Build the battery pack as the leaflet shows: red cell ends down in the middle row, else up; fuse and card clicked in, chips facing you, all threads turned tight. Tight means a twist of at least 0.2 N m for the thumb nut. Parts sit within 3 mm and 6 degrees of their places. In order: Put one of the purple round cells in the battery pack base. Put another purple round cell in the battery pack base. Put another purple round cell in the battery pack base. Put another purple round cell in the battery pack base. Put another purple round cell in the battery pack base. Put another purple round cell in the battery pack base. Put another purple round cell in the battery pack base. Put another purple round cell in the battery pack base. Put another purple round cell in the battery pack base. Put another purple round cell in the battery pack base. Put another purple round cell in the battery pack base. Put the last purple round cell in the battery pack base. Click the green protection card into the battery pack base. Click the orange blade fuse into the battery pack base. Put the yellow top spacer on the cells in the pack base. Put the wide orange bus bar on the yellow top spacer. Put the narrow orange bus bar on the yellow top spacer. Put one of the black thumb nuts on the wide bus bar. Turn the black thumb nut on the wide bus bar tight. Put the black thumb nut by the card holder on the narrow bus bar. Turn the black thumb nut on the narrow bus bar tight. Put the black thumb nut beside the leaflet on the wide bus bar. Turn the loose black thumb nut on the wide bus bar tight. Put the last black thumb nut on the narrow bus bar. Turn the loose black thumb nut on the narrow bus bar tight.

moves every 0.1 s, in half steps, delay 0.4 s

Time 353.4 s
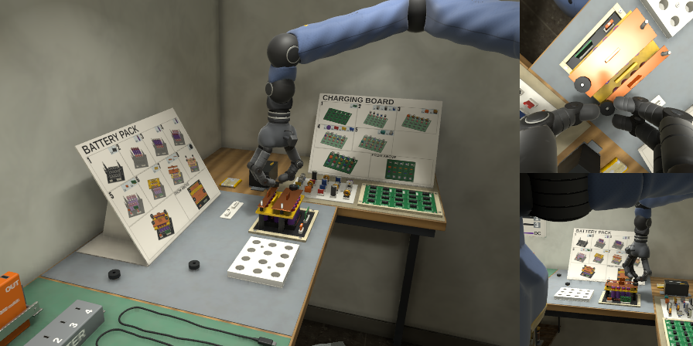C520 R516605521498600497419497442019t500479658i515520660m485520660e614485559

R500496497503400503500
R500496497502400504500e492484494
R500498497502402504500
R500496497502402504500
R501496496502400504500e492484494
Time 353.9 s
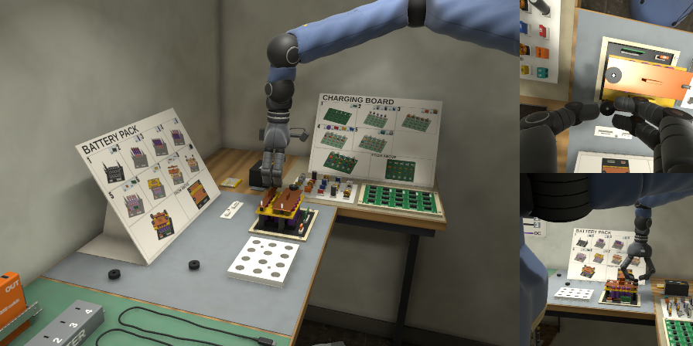C520 R515605521499600497497497400019t500479658i515520660m485520660e613482558

R501496496503400503500
R501496496503400505500
R499496494502402504500e497484495
R503498497502402504500
R501496496502402504500
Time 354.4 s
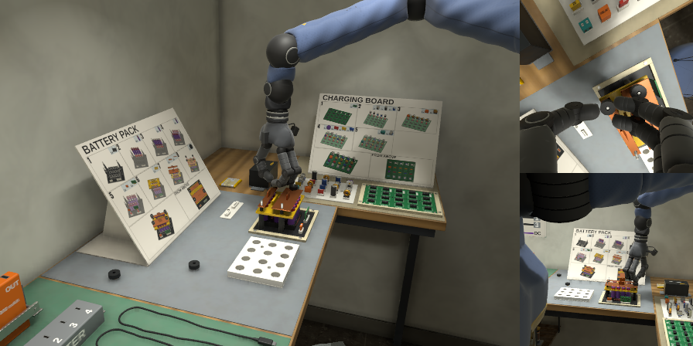C520 R515605521499600496578498438019t500479658i515520660m485520660e611477556

R503496497502402504500e491486492
R501496496502402504500
R501496496503400505500e492480491
R503496497503402505500
R504496495502400504500
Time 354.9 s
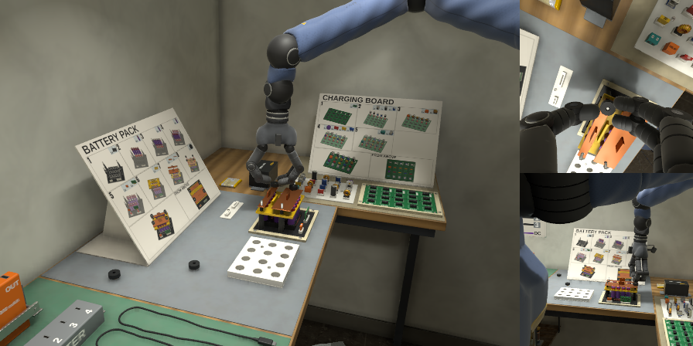C520 R515605520499600496597502524019t500479658i515520660m485520660e610472555

R505498497502402504500e491480489
R503498497502400504500
R503498497502404504500
R501500498502416504500e502526510
R503500500503434503500e515548523
